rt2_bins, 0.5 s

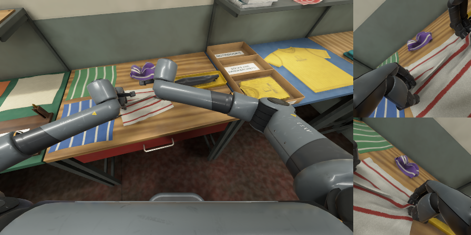R 618 72 824, 0 0 -100, 99 17 0, 0, tips 16 43 121, 25 60 124, 6 57 123, -14 43 56. L 555 259 799, 2 0 -100, -96 -29 -2, 23, tips 17 -27 124, 25 -67 124, 6 -67 124, -13 -40 67. Base. Head 0 55. Camera 122 0 1304, 57 0 -82, 0 -100 0

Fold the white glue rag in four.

0 128 128 128 128 128 128 255 128 128 128 128 128 128 128 128 128 128 128 128 129 128 124 128 128 128 190 128 129 128 128 128 128 128 128 128 128 128 128 128 128 128 128 128
